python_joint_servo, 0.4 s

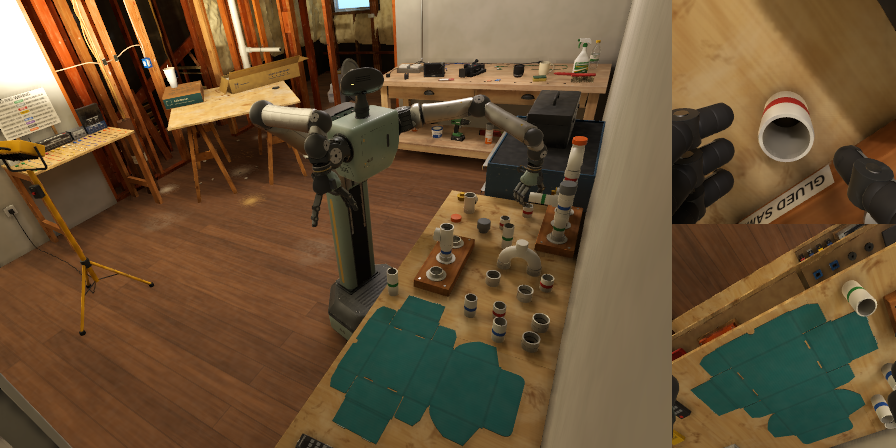R joints 11 135 -1 108 -74 42 31, 403 -497 400, 16 -1 -99, 14 99 1, 126, tips 0 -75 145, 23 74 147, 0 74 147, -23 74 147. L joints 104 38 -129 59 -68 25 -6, 638 433 89, 0 0 -100, 46 89 0, 60, tips 0 40 145, 23 -38 146, 0 -38 146, -23 -39 146. Torso joints 710. Base. Camera 1308 -1167 1102, -67 50 -55, 66 74 -13
right.servo_j([0.199, 2.364, -0.022, 1.886, -1.294, 0.738, 0.539])
right.gripper.move(0.126)
right.move_thumb(0.000, -0.075, 0.145)
right.move_index(0.023, 0.074, 0.147)
right.move_middle(0.000, 0.074, 0.147)
right.move_ring(-0.023, 0.074, 0.147)
left.servo_j([1.811, 0.668, -2.259, 1.023, -1.192, 0.439, -0.105])
left.gripper.move(0.060)
left.move_thumb(0.000, 0.040, 0.145)
left.move_index(0.023, -0.038, 0.146)
left.move_middle(0.000, -0.038, 0.146)
left.move_ring(-0.023, -0.039, 0.146)
torso.move(0.710)
base.move(0.000, 0.000, 0.000)

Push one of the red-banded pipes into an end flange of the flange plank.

right.servo_j([0.197, 2.364, -0.021, 1.885, -1.293, 0.738, 0.539])
left.servo_j([1.736, 0.653, -2.254, 0.978, -1.138, 0.429, -0.103])
left.gripper.move(0.057)
left.move_thumb(0.000, 0.038, 0.145)
left.move_index(0.023, -0.037, 0.146)
left.move_middle(0.000, -0.037, 0.146)
left.move_ring(-0.023, -0.038, 0.146)
